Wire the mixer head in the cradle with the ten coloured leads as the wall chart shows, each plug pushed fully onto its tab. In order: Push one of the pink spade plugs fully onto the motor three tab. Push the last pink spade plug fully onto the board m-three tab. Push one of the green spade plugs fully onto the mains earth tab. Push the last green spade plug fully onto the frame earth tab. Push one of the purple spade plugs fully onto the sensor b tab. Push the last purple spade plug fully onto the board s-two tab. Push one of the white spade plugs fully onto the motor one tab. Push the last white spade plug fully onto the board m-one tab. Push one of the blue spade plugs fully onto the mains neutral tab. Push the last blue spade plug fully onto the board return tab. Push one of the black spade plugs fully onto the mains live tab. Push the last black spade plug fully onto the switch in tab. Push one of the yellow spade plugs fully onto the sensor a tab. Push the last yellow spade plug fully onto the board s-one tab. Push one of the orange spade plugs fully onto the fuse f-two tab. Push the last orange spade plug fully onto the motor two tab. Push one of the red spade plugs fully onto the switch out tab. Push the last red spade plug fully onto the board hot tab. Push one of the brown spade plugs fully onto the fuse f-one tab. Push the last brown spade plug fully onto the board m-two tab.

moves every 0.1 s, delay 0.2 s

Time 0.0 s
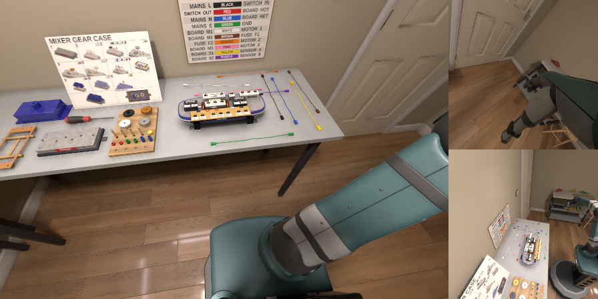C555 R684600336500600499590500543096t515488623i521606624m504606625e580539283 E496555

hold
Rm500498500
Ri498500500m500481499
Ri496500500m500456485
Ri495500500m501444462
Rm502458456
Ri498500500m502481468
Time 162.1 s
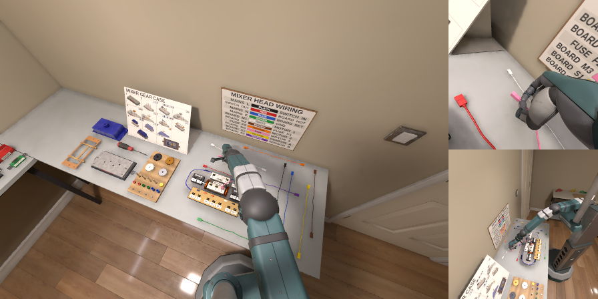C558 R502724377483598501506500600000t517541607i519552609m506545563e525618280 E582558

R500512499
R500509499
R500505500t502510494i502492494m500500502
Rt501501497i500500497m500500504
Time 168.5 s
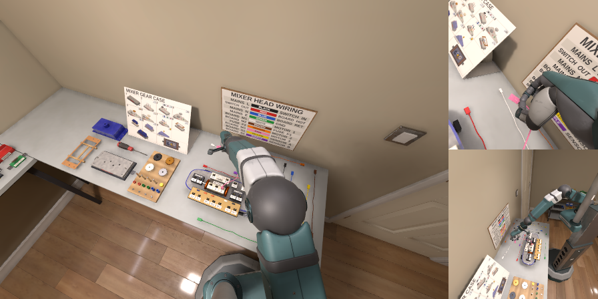C558 R501683368490599507493492599000t518540607i519551608m507545563e525576271 E582558

R489497467515478482500
R489498467515479482500
R489498466516479482500
R490499466517480481500
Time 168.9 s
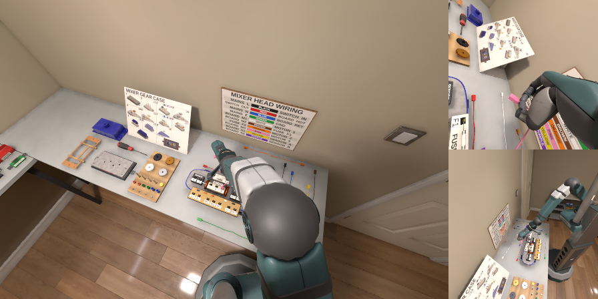C558 R497678353511594532453476585000t518540607i519551608m507545563e521563262 E582558

R491499466517481481500
R492499465517482481500
R494499464518483480500
R499500463520484480500
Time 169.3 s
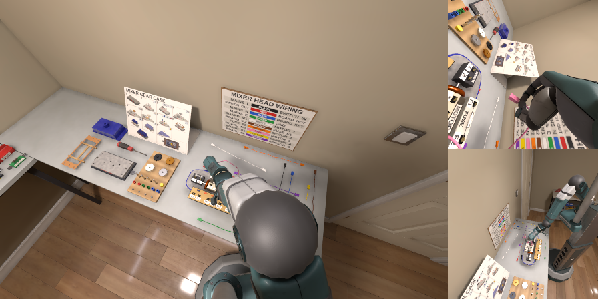C558 R494677341521580556427475564000t518540607i519551608m507545563e518561259 E582558

R505501461520487480500
R509501460519489480500
R510503461518490482500
R508507466516492485500
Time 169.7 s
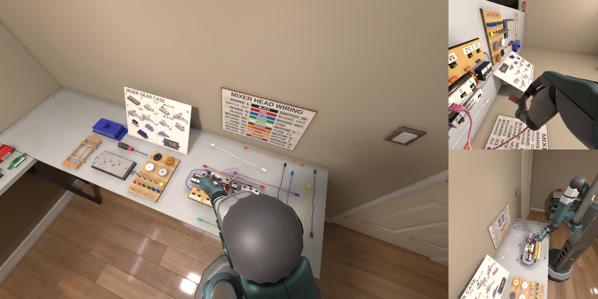C558 R494676326525554580409485539000t518540607i519551608m507545563e514562259 E582558

R507513474513495488500
R507516483509497492500
R504516491505499496500t505526479i506476478
R502511497t504523483i505479482m500501499
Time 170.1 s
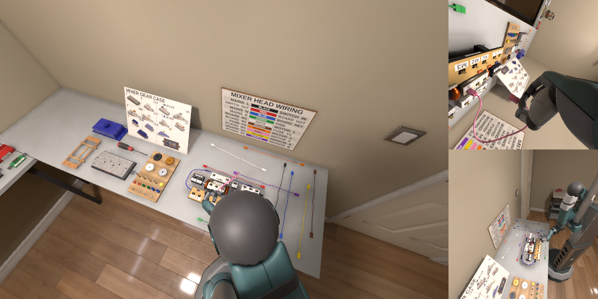C558 R497678312524528593403499525000t518540607i519551608m507545563e510571264 E582558

R501505499500500499500t503520486i504482485m500501498
Rt502516489i503485488m500501498
R500500500t502515491i503486490m500500499
Rm500500501
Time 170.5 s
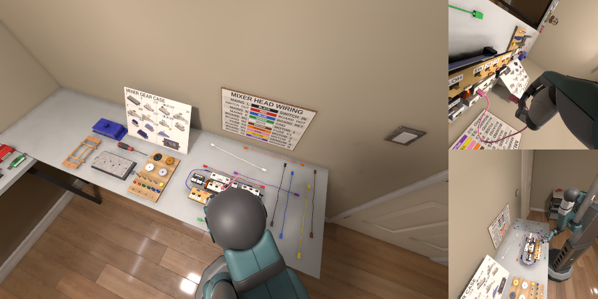C558 R498682310524523594403502524000t518540607i519551608m507546562e508578267 E582558

Rm500499501
hold
hold
R500504499m500500501
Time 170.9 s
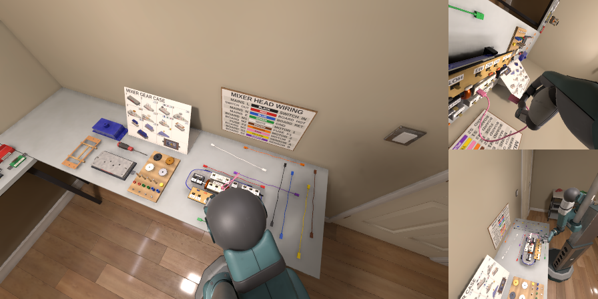C558 R498682310524523594403502524000t518540607i519551609m507546562e508578267 E582558

R500509499499500500500
R499514500498500500500
R499518500497500500500
R500520499496500500500
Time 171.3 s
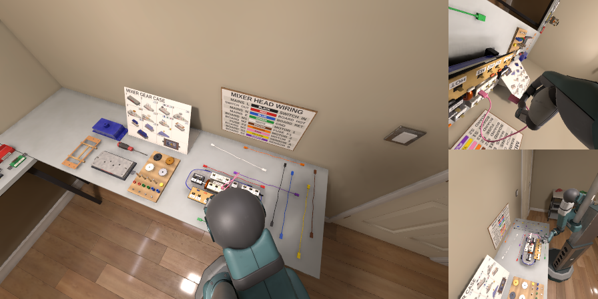C558 R498685310524524594403502524000t518540607i519551609m507545563e508581268 E582558

R500521499496500500500
R500520499497500500500
R500518499498500500500
R500514499
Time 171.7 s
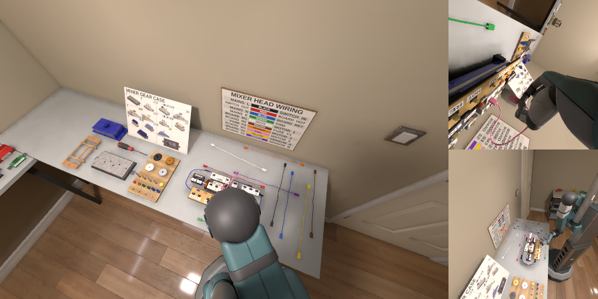C558 R498692310524528593403504524000t518540607i519551609m507545563e507585270 E582558

R500511499
R500509500
R500507500
R500506500
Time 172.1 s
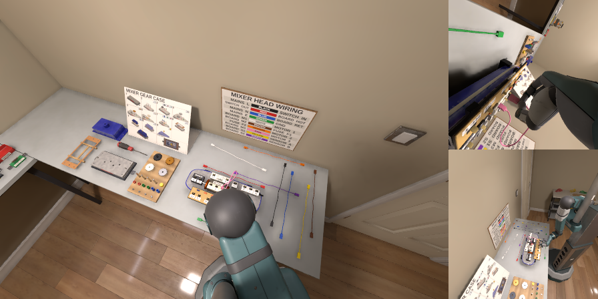C558 R498699309524529592403504524000t518540607i519551609m507545563e506592271 E582558

R500504500
R500503499t503518488i504484487
Rt503520486i504482485
Rt504522483i505480482
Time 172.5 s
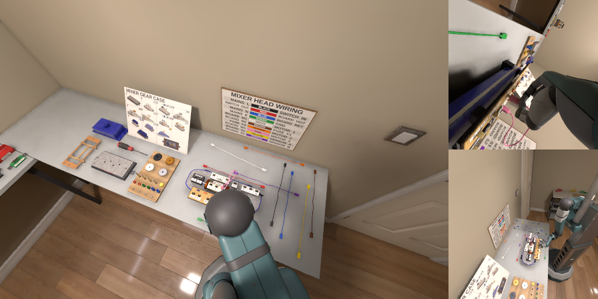C558 R498701310524529592403504524000t518540607i519551609m507545563e506594272 E582558

Rt504525481i506478480
Rt504527478i506476477
Rt505527477
R500503500t505527477
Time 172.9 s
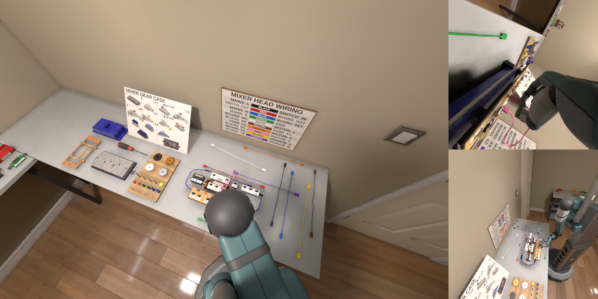C558 R498701309524529592403504524000t518540607i519551608m507545563e506594272 E582558

R500504500
R501506499
R501508499i507475476
R501509499t505527477
R501510499
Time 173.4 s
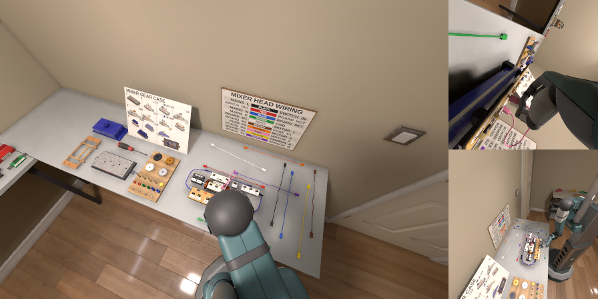C558 R498702310524529593403504524000t518540607i519551608m507545563e506595272 E582558

R501511499
R501509500
hold
hold
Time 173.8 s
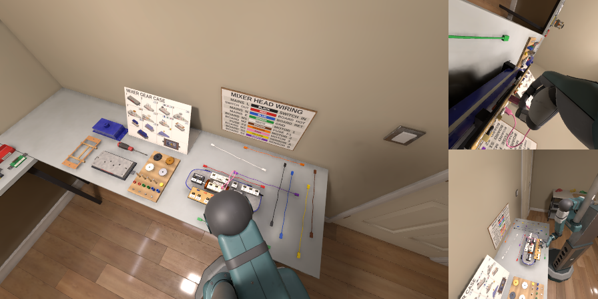C558 R498703310524529593403503524000t518540607i519551608m507545563e505596273 E582558

R501511500
R501513500
R501514500
R501513500
R501509500
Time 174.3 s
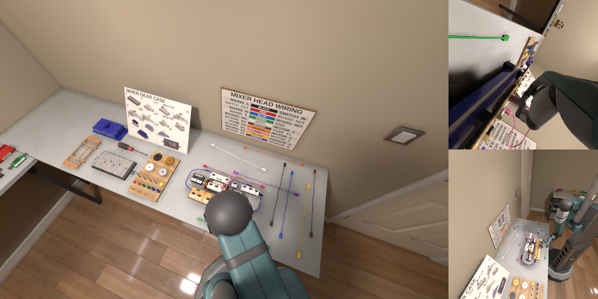C558 R497703310524529593403503524000t517540607i519551608m507545563e505597273 E582558

R501504500
R501500500
R501498500
R500497499
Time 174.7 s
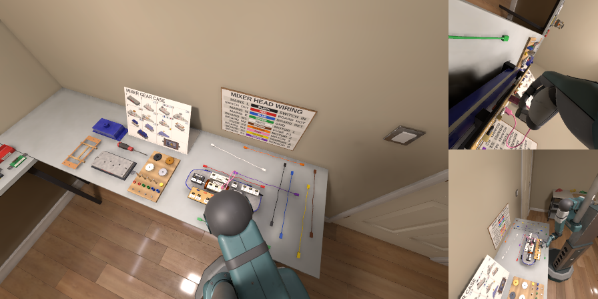C558 R498703309524530592403504524000t518540607i519551608m507545563e505596272 E582558

R500498499t505526478i507476478
R500500500t504523482i505479481m500500499
R500501499t504525481i506478480
R500501499t505527478i507476477
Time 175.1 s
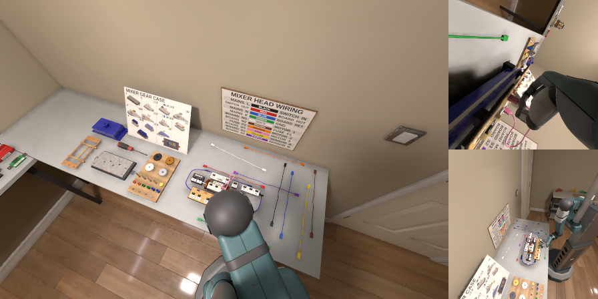C558 R498702309524530592403504524000t518540607i519551609m507545563e506595272 E582558

hold
Rt504523482i506479481
Rt503520486i504482485m500501498
Rt502516489i503485488
Rt502515490i503486489m500501500
Rm500499501
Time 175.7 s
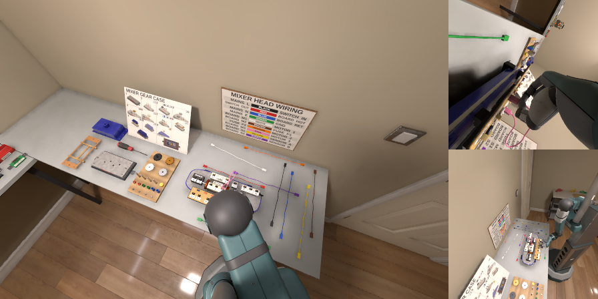C558 R498703309524529592403504524000t518540608i519551609m507545561e506595272 E582558

Rm500499502
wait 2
Rt502513491i503488491m500500501
Rt501504495i501498495m500499505
R500500499t500494498i499508498m500498510
Rt500490500i499512499m500499507
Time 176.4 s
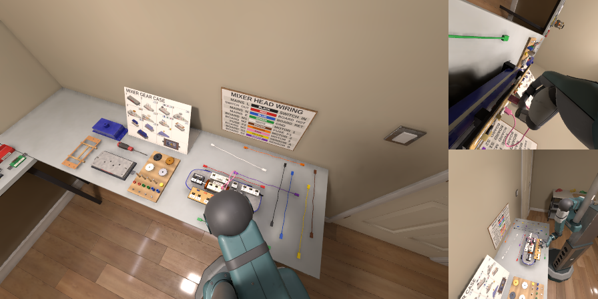C558 R498703309524529592403504524000t518540608i519551609m507545562e506595272 E582558

R500500499t499489502i498512501
Rt500494501i499506501m500500502
Rt500499500m499500504
hold
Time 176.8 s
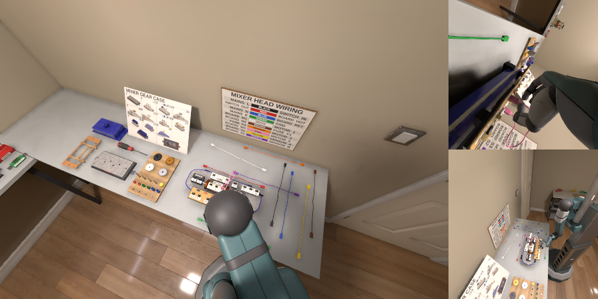C558 R498703309524530592403504524006t518532607i518562607m507544570e506595272 E582558

R501498497m500500502
R502494491
R503486488498500501500
R503477490496501503500
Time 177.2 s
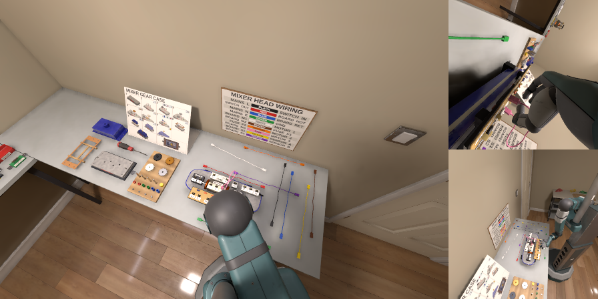C558 R498702308524530592403504524008t518531607i518563608m506543574e506595272 E582558

R502473493495502505500
R501482496496502505500
hold
hold
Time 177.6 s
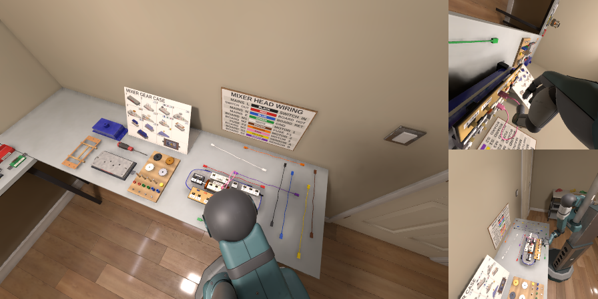C558 R499694304524535591403501525008t518531607i518563608m506543574e506585269 E582558

hold
hold
R506494502497503502500
R510488505493505504500
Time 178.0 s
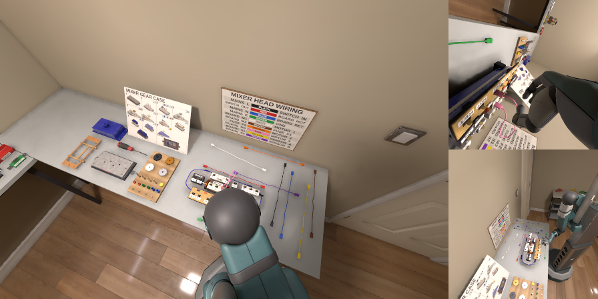C558 R499693304524537590403500526008t518531607i518563608m506543574e507583268 E582558

R513484506489507506500
R513481506487509508500
R512478507485511511500
R511476507483513514500
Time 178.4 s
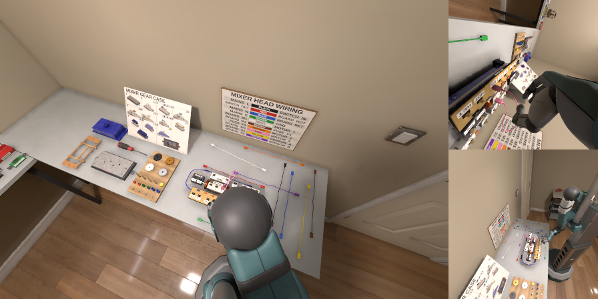C558 R503689305528546584405497533008t518531607i518563608m506543574e511574266 E582558

R509477506483515517500
R507480505484516518500
R505484504486516518500
R503486503487516518500
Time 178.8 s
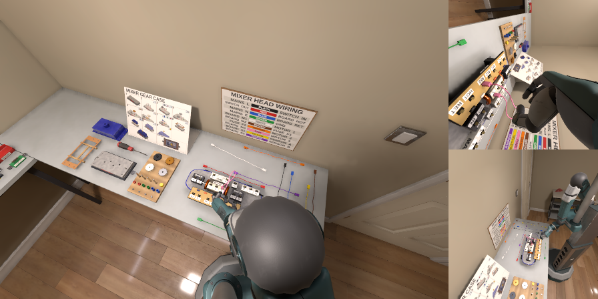C558 R507680307530570565415489551008t518531607i518563608m506543574e519556255 E582558

R503488502489515516500
R503490502491514514500
R502491502492512512500
R502492502493511511500
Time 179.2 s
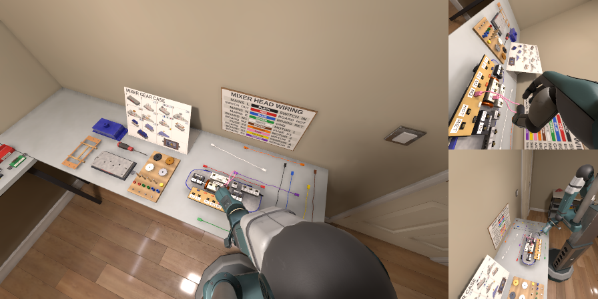C558 R508675308522587543433481572008t518531607i518563608m506543574e524547247 E582558

R502493502495509509500
R502495501496507507500
R501496501497506505500
R501497501497504504500
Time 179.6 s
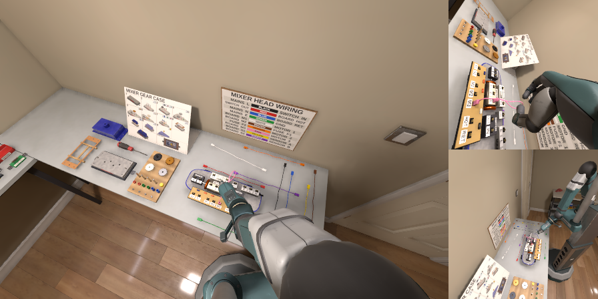C558 R509672308513594531450479584008t518531607i518563608m506543574e527543243 E582558

hold
hold
hold
hold
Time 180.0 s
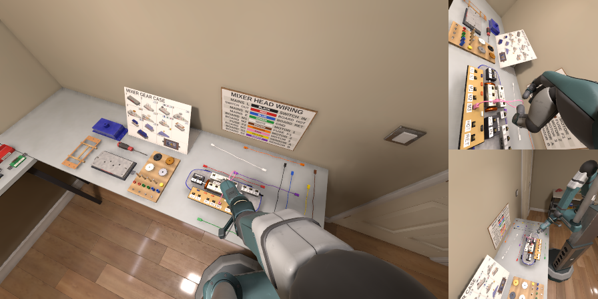C558 R509671308509596527456480588008t518531607i518563608m506543574e528542241 E582558

R502501497498497496500t500504500i500496500
R503502495496493491500t501507497i501494497m500500499
R505503492493489486500t500503500i500497500m500500501
R507504490491485483500t501508496i502492496m500500499
R509505489489482481500t500499501i500500502m500500501
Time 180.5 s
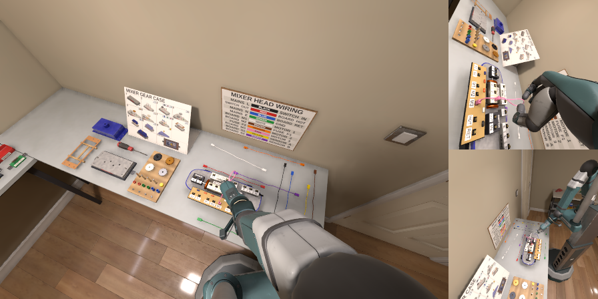C558 R510671307514596525451485586003t518534606i518560607m507543574e528542240 E582558

R510506487488479480500t500504497i501494497m500500499
R510506487487478481500t499496502i499504502m500500501
R510506487486477482500
R510506487486476484500
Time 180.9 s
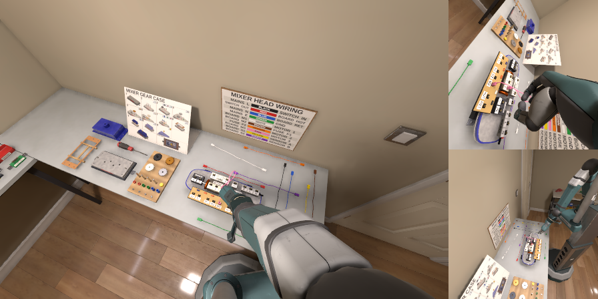C558 R514673302535592517430514570000t518537605i519556606m507543574e528540238 E582558

R511507486486475485500
R512507486485475487500
R512506486484475488500
R512506485484474490500
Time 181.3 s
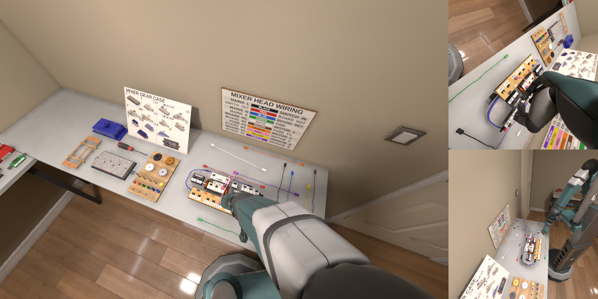C558 R519676296551585515418543537002t518535606i518559607m507543574e528541239 E582558

R513506486484474492500
R514506485483474494500
R514506486482474496500
R513506486482474498500
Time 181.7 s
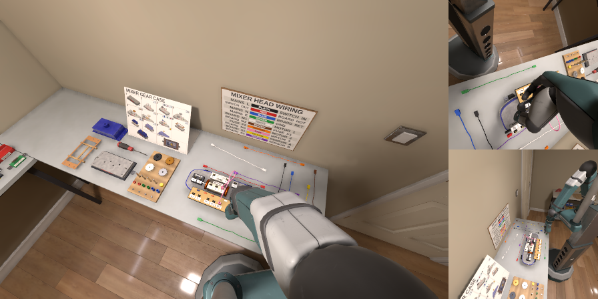C558 R525679289558580517421560487002t518535606i518559607m507543575e528544244 E582558

R513506485481474500500
R514505485481474502500
R514505486480475504500
R514506486480476506500
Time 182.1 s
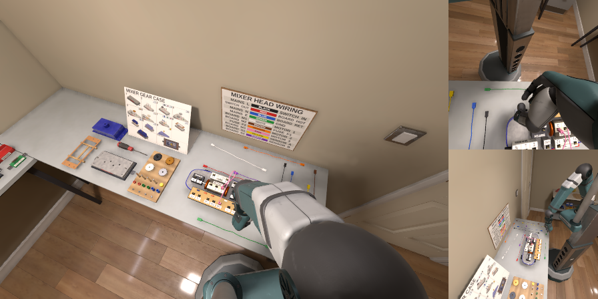C558 R531681284554582517434554448002t518535606i518559607m507543575e529547248 E582558

R514507486480478508500
R516514485479479511500
R516524484480481513500
R515537485485488511500
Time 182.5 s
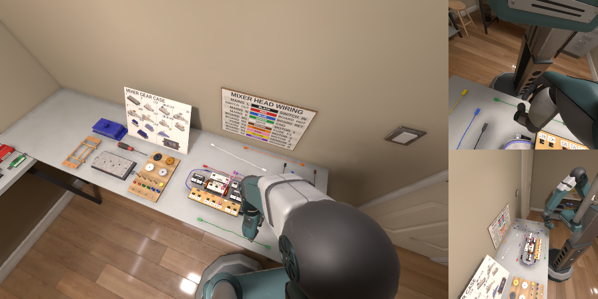C558 R538684277539592507458524413002t518535606i518559607m507543575e532555258 E582558

R512546488490494507500
R508548490495498504500
R505544493499500501500
R504536494501502500500
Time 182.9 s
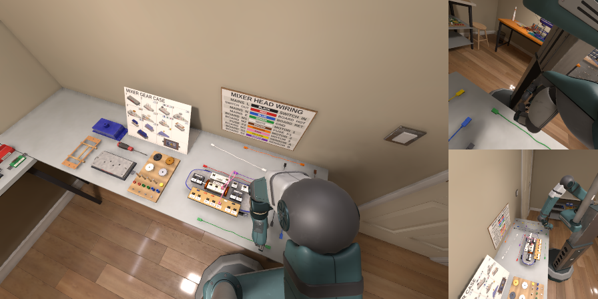C558 R543699271526596493471501404002t518534606i518559607m507543575e536567267 E582558

R504529495
R503521497
R501514498
R500507499
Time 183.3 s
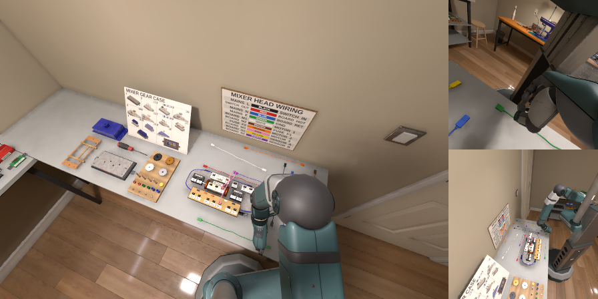C558 R545716268524597492469500405002t518534606i518560607m507543575e538583275 E582558

hold
hold
hold
hold
hold
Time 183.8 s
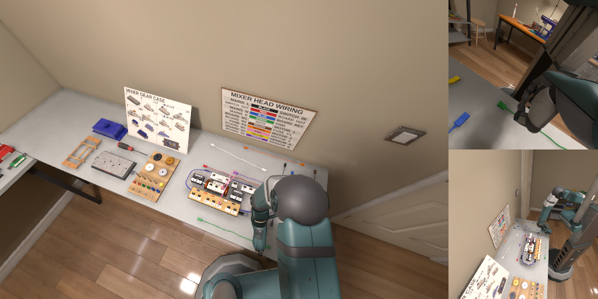C558 R545719268524597492469500405002t518534606i518560607m507543575e538584276 E582558

R501499500500501500500
hold
R500500500500500500500
hold
R500500500
R501501500
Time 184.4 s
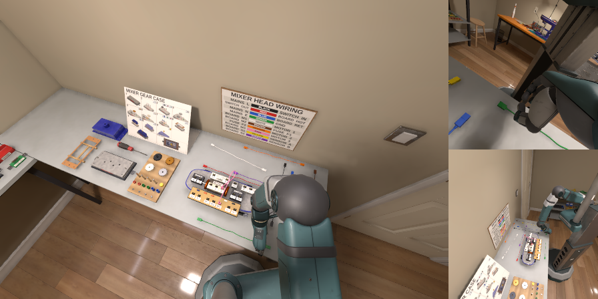C558 R545719268525597492469500405002t518534606i518560607m507543575e538584276 E582558

R502506499500501500500
R504513498500502500500
R505520498500502500500
R506524498500502500500
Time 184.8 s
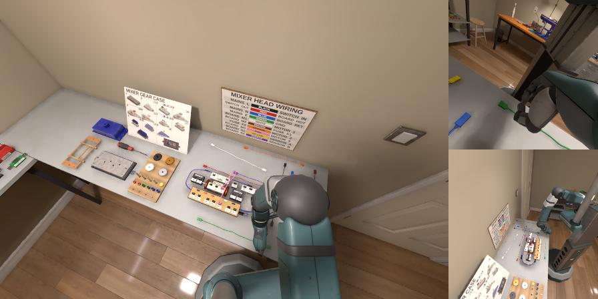C558 R546721268525597492468500405002t518534606i518560607m507543575e539585276 E582558

R505523498500502500500
R503519499
R501514499
R500510499
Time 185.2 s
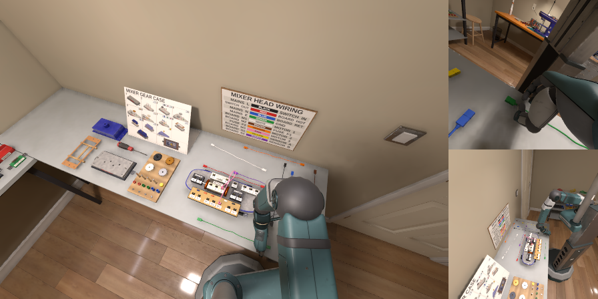C558 R548730267524597491465500406002t518534606i518560607m507543575e541593279 E582558

R501505499
R502501499500501500500
R503500499
R503500499
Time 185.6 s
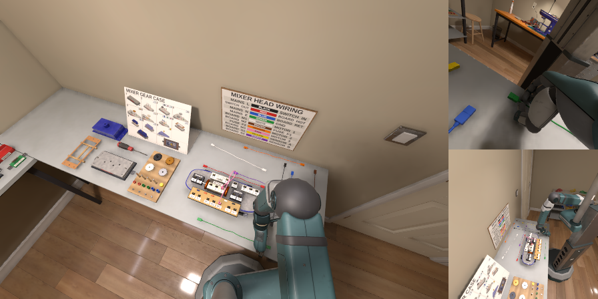C558 R548734267524597491465500406002t517535606i518560607m507543575e542598279 E582558

hold
Rt500500501
R499501500
Rt500505501i500496501
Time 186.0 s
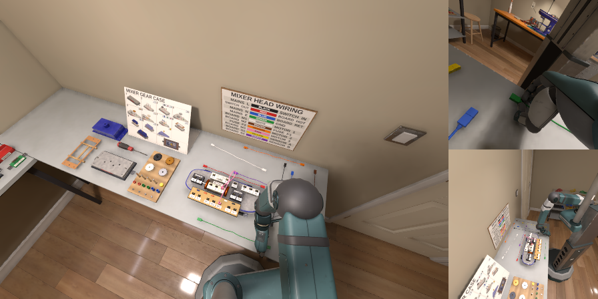C558 R549734266524597491464500407002t517535606i518560607m507543575e543598279 E582558

Rt500504500
Ri501495500
Ri501495500
Rt500501500i501495500
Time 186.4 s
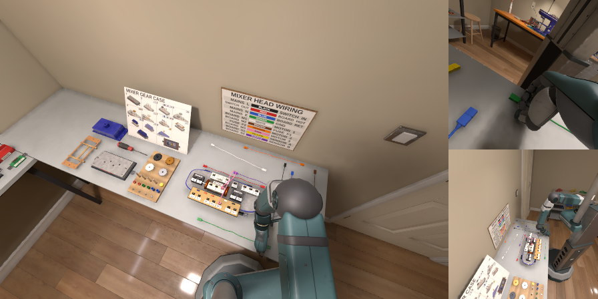C558 R549734266524597491464500407000t518538606i518556608m507543574e543598280 E582558

Rt499502500i500495499
Rt499503500i500495499
Rt500499500i500499500
Rt501510494i502490493m500500498
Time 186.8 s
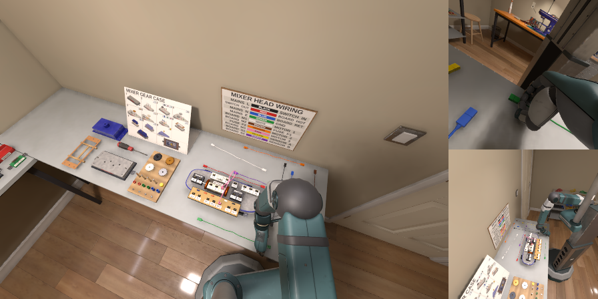C558 R549734266524597491464500407000t518539606i519553608m507543575e543598280 E582558

Rt503520486i505481485m500500497
Rt504527479i506476478m500500497
Rm500500497
Ri506477479m500500497
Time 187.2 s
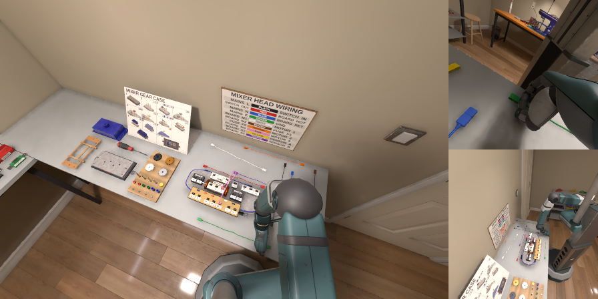C558 R549734266524597491464500407000t518540606i519551607m507543572e543598279 E582558

Rm500500497
Rm500500497
Rm500500497
R500499500m500500497
R501494500m500500497
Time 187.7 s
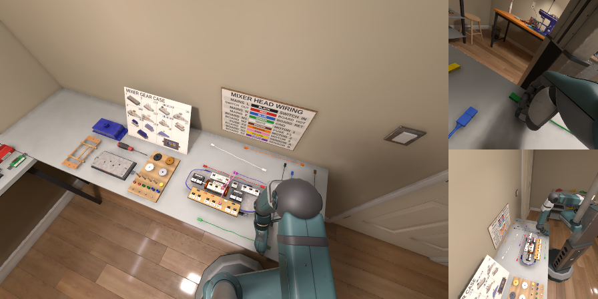C558 R549734266524597491464500407000t518540606i519551607m507543568e543598279 E582558

R501487500t504524481i506477481m500500497
R500479500t503521485i505480485m500500497
R498475500500499500500t502518488i504483488m500500497
R496474501500498500500t501515491i503486491m500501498
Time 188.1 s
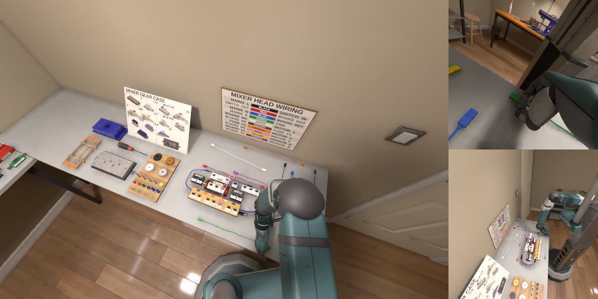C558 R549730266524597491464500407000t518540606i519551608m507543564e543593278 E582558

R496476501t501513492i503487491
R496480501500499500500m500502500
R496483501500498500500
R497487501
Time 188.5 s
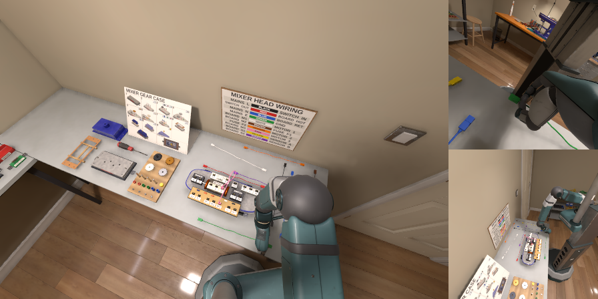C558 R548720267524597491466500406000t518539607i519552608m507544562e541585276 E582558

R498491501
hold
R500499500
hold
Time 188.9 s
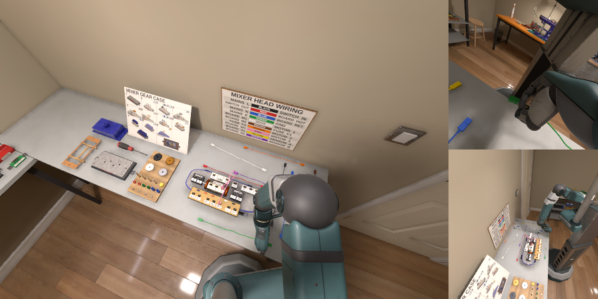C558 R546715267524597492467500405000t518539607i519552608m507546562e540580274 E582558

hold
hold
hold
hold
